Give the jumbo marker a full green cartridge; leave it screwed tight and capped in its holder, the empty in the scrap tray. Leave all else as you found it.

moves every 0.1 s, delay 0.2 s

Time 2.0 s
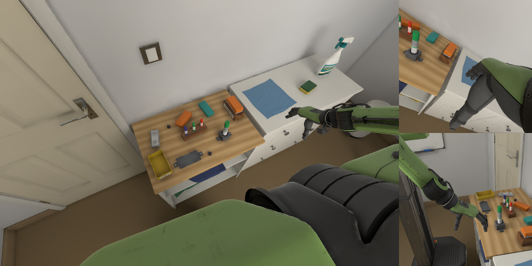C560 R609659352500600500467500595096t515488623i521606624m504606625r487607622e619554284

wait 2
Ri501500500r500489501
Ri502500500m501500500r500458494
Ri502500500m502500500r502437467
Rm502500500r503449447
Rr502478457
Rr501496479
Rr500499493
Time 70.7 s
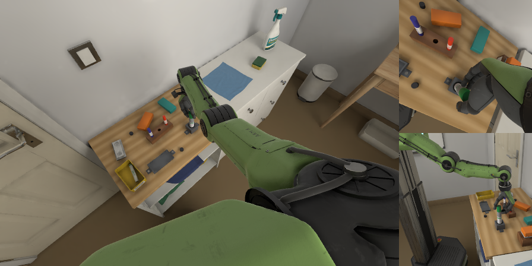C560 R492669376534583456450556566036t515520624i523570625m507572625r490541566e516598318

R502500501500530501500t500501500i501500500m500499500
R503501502500539501500t501507499i500498499m500496499r500500499
R504501502499548501500r500500497
R504500501499555501500t501507499i499497499m500496499
R504500500498559501500t500506499m500495499r500500497
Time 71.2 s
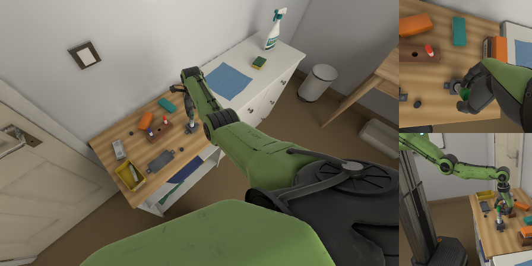C560 R492669377501583444496556583032t515523624i524568625m507572625r490541565e519602316

R504501499498560501500t500507499i499497500r500500497
R503501497498560501500t501508499i499496500m499493499r500500497
R501501496498560501500t501509498i500496499m499493498r500500497
R500501495497559501500t502509499i500495499m500491498r500501498
R499501495496559500500t501510498i499494498r500501498
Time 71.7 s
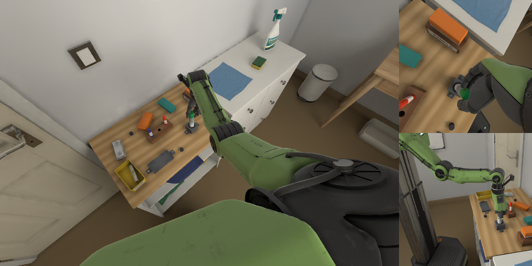C560 R493669377449581472570558542030t515525623i523567625m506572625r490541560e523610309

R497501495496560500500t501511498m500490497r500501498
R495500495497559500500r500501498
R494500495498553500500r500501498
R493501496498545500500i499494499
R493501498499535500500t501510498
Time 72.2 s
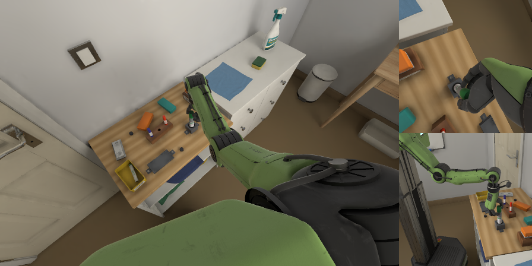C560 R493670377449581527570558457028t515526623i523566625m506572625r490542557e522613305

R493500499499526500500t501507499i499495499m500492498
R495501500500516500500t500502499i500498499m500497499
R496501500500509500500t500499500i500501500m500501500
R496502499500505501500t500498500i500502500m500503500
R497502499t500497500i500504500m500504500
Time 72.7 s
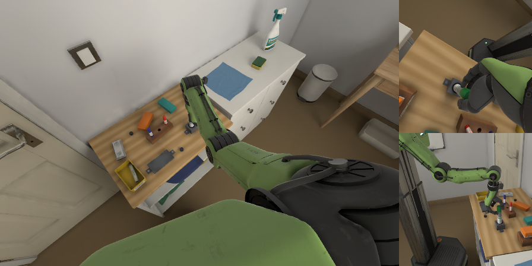C560 R493670377465583544546556431029t515525623i524567625m506572625r490543556e520613304

R499501500501493501500t500496500i500504500m500505500
R500500501501482501500t500486501i500515500m500510500r500498504
R502499502501470501500t500488501i500514500m500508500r500499505
R502499504502460501500i500509500r500499505
R502500505502451501500r500499506
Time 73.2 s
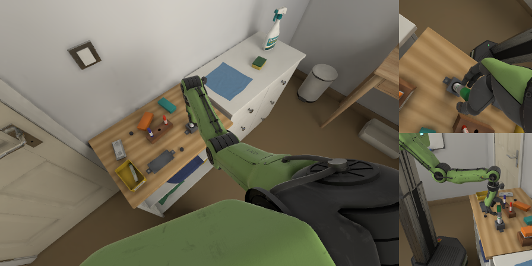C560 R493670377455582536559557444053t514514624i524581625m506582625r490541559e521614304

R502500506503444500500
R500500506503441500500
R499500505502440500500
R498499505502440500500r500500501
R497499504502440500500
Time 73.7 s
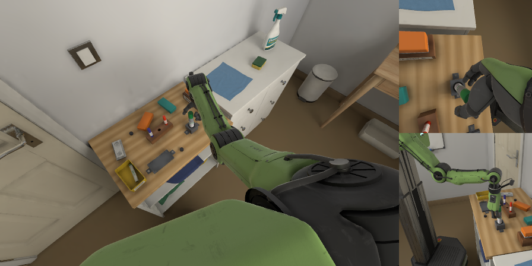C560 R492670377443581484578559521058t514511624i524583625m506583625r490540565e523611308

R496500504502440500500
R495500503502439500500
R494500501502440499500
R494499500501440499500
R494499499501440499500
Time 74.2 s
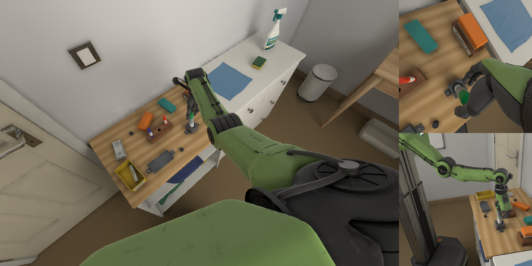C560 R492670378487582445516557581058t514510624i524583625m506583625r490540566e520602316

R494499498501440499500
R495500496501440499500
R496500495500440499500
R497500495500440499500
R497500495500440500500
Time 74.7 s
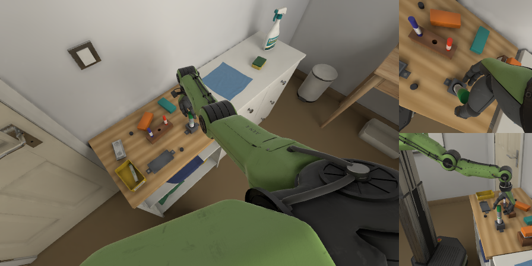C560 R492670377544583465436556552058t514510624i524583625m506583625r490540566e514596319

R499501494500440500500
R501500494500440501500
R502500494499439501500
R504500495499440501500t501505500i500495500m500496500
R505500496500440501500m500495500
